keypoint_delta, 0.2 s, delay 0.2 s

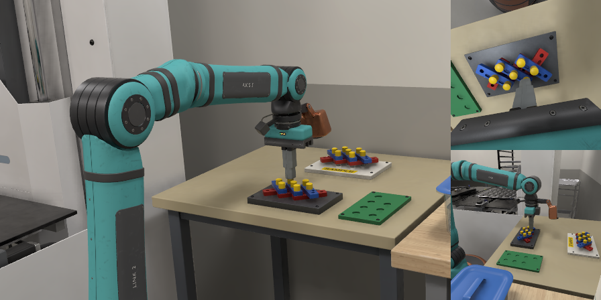R 121 486 1595, 0 100 0, -81 0 59, 0. Camera 549, -2 25 97, 100 8 0

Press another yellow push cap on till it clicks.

R500504501503500496496500502
